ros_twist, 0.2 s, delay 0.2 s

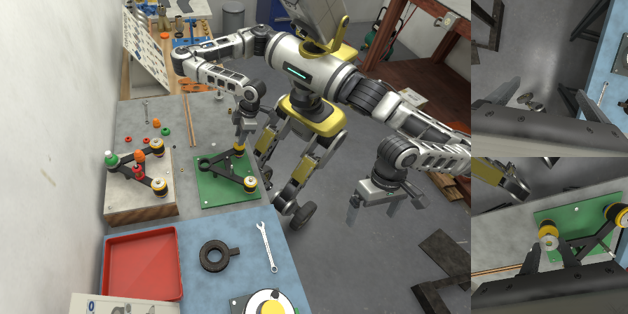R 305 -55 118, 15 -9 -98, 51 86 0, 36. L 303 434 208, 13 22 -97, 87 -50 0, 110. Base. Camera 793 411 836, -45 -44 -78, -73 68 3

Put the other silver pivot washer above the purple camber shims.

right_twist: {linear: {x: 0.002, y: -0.003, z: -0.021}, angular: {x: 0.00, y: 0.00, z: 0.00}}
right_gripper: {position: 0.000}
left_twist: {linear: {x: 0.000, y: 0.000, z: 0.000}, angular: {x: 0.00, y: 0.00, z: 0.00}}
left_gripper: {position: 0.110}
cmd_vel: {linear: {x: 0.000, y: 0.000}, angular: {z: 0.00}}
